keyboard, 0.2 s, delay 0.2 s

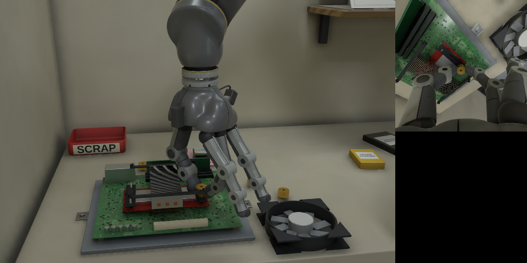R 6 329 648, 1 100 -1, 77 -2 -64, 16, tips 0 -21 175, 30 107 171, 0 18 177, -30 106 170. Base. Camera 398, 0 34 94, 100 0 0

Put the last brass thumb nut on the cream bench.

> x15 index 0 4 -3 ring 0 -1 1
